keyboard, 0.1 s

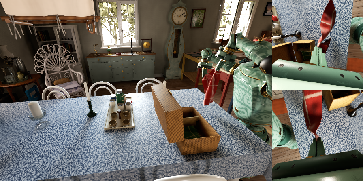R 593 410 1084, -15 87 -47, -99 -17 0, 2. L 576 288 896, -28 95 9, 93 30 -21, 1. Base. Camera 683, -1 44 90, 100 3 0

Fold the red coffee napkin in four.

R> r3 w7 i2 x2 L> d3 f5 w2 q2 x1
